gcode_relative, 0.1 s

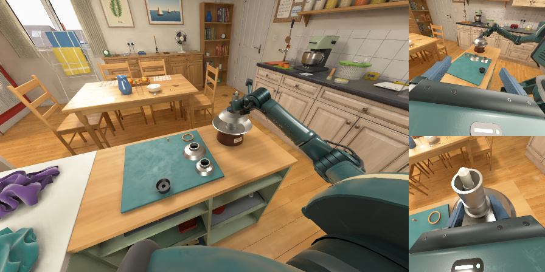R 641 -407 197, 81 -10 -58, -11 -99 3, 56. L 362 362 357, 39 -90 -17, -91 -37 -17, 110. Base. Head -22 38. Camera 110 -32 513, 73 -29 -62, -37 -93 0

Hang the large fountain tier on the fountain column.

T1 G91 G1 X-0.8 Y0.2 Z-6.7 A0.0 B0.0 C0.0 S45.8
